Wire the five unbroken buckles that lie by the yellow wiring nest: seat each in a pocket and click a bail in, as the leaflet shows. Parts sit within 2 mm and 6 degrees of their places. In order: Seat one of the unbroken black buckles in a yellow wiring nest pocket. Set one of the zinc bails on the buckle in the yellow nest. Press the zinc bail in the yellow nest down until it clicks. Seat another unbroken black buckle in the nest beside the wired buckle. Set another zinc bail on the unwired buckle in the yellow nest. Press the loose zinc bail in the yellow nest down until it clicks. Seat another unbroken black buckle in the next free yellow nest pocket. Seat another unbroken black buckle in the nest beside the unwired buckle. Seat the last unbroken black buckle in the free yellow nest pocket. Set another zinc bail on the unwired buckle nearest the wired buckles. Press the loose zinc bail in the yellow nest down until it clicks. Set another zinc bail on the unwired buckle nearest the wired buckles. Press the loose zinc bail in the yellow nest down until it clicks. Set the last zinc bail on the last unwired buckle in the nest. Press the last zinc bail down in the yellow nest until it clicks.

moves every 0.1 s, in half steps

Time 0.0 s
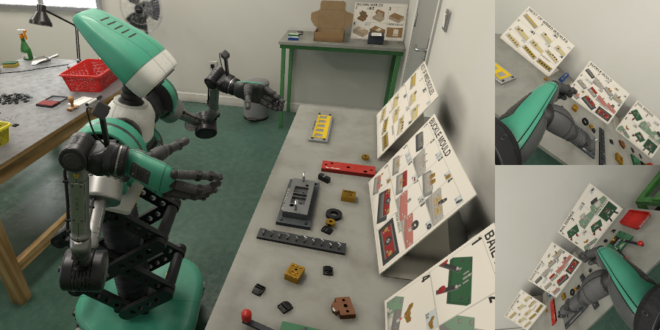C530 R478595417574515565559530426096t515488623i521606624m504606625r487607622l472604602e408664411 L514616543535527410407498463096t515512623i521394624m504394625r487393622l472396602e456672624

hold
Lm500502500
Li498500500m500519499r500511501l500502501
Li496500500m500544485r500542494l502524507
Li495500500m502555462r502564467l506554496
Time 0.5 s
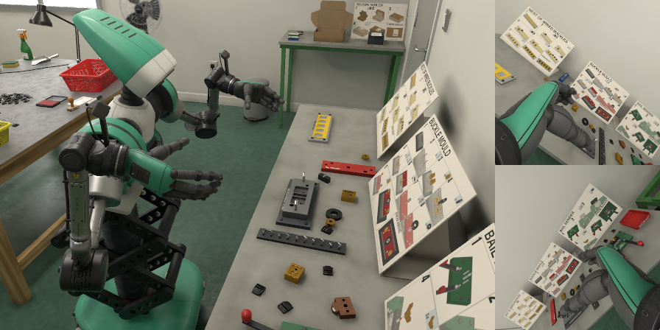C530 R478595417574515565559530426096t515488623i521606624m504606625r487607622l472604602e408664411 L514616543535527410407498463086t515512623i518395624m504427618r487422620l473410608e456672624

Lm502542456r503552448l507561468
Li498500500m502518468r502524456l504538454
Ll502512463
Lm500501494r500500495l500500483
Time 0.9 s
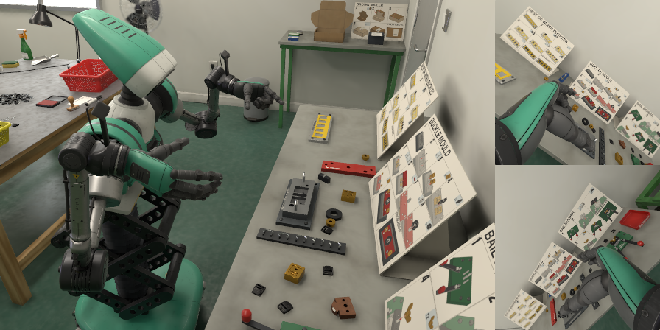C530 R478595417574515565559530426096t515488623i521606624m504606625r487607622l472604602e408664411 L514616543535527410407498463072t515512623i516395624m506456578r490460570l478461563e456672624

Lm500500496r500499495l501500494
R497492501 L500490500r500500498e503510473
R494476501e509482504 L496474500r500500498e502522427
R493458500499500497500e515464507 L494456498501500498500r500500499e493504422
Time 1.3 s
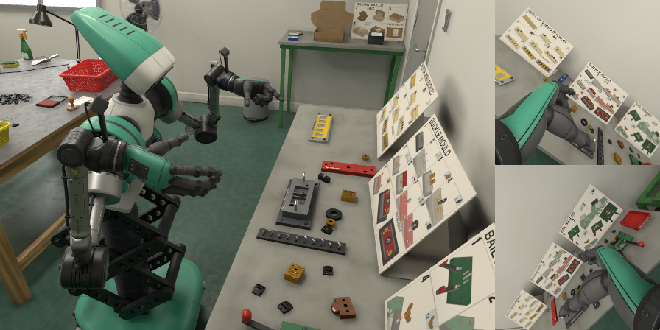C530 R477592418574515565559530425096t515488623i521606624m504606625r487607622l472604602e409662411 L514612543534527410407498464072t515512623i516395624m506456575r490460568l479461559e457674618

R496448500e513454506 L496448500e486476444
R499446502500500500500e507448504 L497446501e487462465
R502452501e507450504 L500454500e485462469
R506464499e506460509 L504466500e475470472
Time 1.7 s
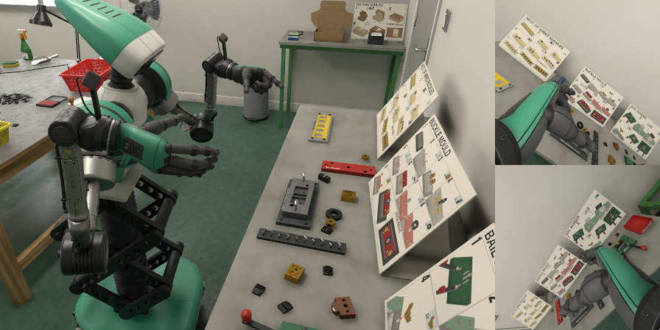C530 R477581417574515565560530425096t515488623i521606624m504606625r487607622l472604602e411652412 L513602543535527410407499464072t515512623i516395624m506456575r490460567l479461559e454668608

R507482500501500503500e507478514 L506484499499500502500e472484473
R504496500e508492510 L504498500e482498479
L503504499
R503500499
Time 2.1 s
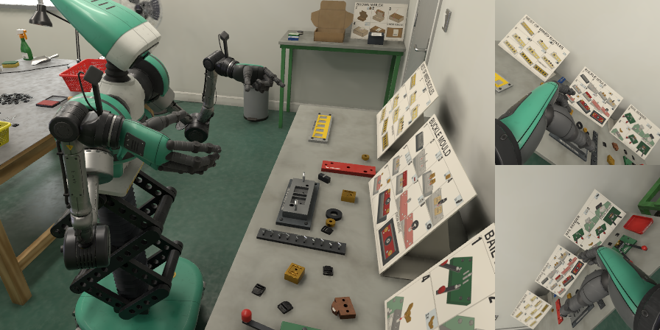C530 R478580417574515565559531426096t515488623i521606624m504606625r487607622l472604602e412649414 L514601543535527410407498464072t515512623i516395624m506456575r490460567l479461559e450666604

hold
hold
B502498496
B508494485
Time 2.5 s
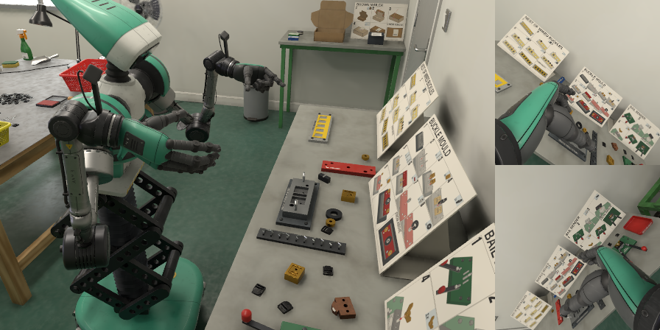C530 R477580417575515565559530425096t515488623i521606624m504606625r487607622l472604602e412649414 L514601542534526410407498464072t515512623i516395624m506456575r490460567l479461559e451666603

B517487470
B526480454
B532474442
L505502492502500501500 B535470435
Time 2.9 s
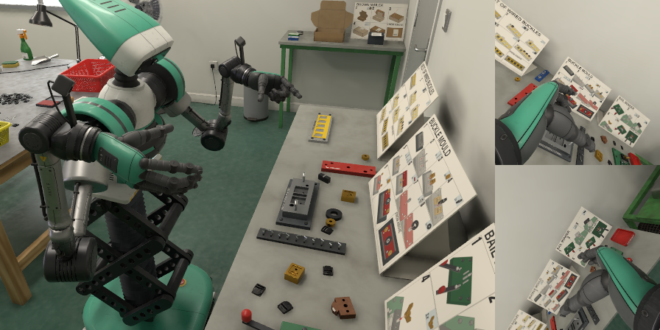C530 R472580396583516554548531418096t515488623i521606624m504606625r487607622l472604602e407649404 L526601515521527406403498477072t515512623i516395624m506456575r490460567l479461559e468666588

L498498496 B537469432
B536470433
B533473439
B527477449
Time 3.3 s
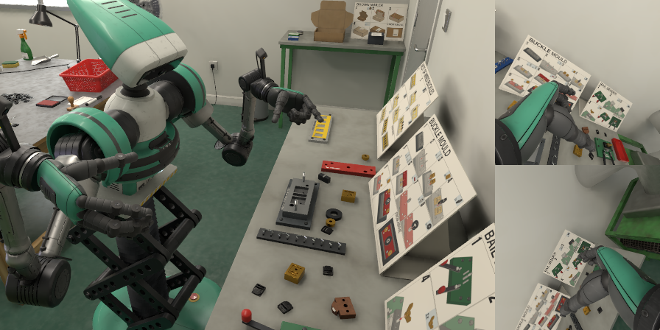C530 R459580370591516538532531410096t515488623i521606624m504606625r487607622l472604602e396649390 L533601477504527404400498495072t515512623i516395624m506456575r490460567l479461559e491666559

B520484463
B511492480
L496496509
hold
